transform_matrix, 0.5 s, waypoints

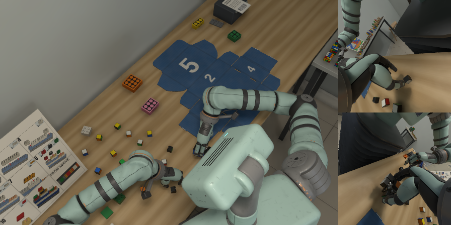R 391 -130 63, 0 1 -100, -53 85 1, 50, tips 13 8 105, 20 70 105, 6 70 105. L 322 33 60, 0 0 -100, 29 96 0, 18, tips 13 -18 105, 13 -61 106, 5 -36 62. Base. Camera -49 246 1185, 47 -26 -84, -49 -87 -1
right matrix: -0.846 -0.533 -0.003 0.391 -0.533 0.846 0.006 -0.130 -0.001 0.006 -1.000 0.063; gripper: 0.050; thumb: 0.013 0.008 0.105; index: 0.020 0.070 0.105; middle: 0.006 0.070 0.105
left matrix: -0.958 0.288 -0.005 0.322 0.288 0.958 -0.002 0.033 0.004 -0.003 -1.000 0.060; gripper: 0.018; thumb: 0.013 -0.018 0.105; index: 0.013 -0.061 0.106; middle: 0.005 -0.036 0.062
base: 0.000 0.000 0.000

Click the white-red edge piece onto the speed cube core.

right matrix: -0.999 -0.038 -0.001 0.451 -0.038 0.999 0.002 -0.098 0.001 0.002 -1.000 0.091; gripper: 0.035; thumb: 0.017 0.051 0.090; index: 0.018 0.048 0.101; middle: 0.005 0.048 0.099
left matrix: -0.958 0.288 -0.005 0.321 0.288 0.958 -0.002 0.034 0.004 -0.003 -1.000 0.060; index: 0.013 -0.060 0.106; middle: 0.005 -0.036 0.063
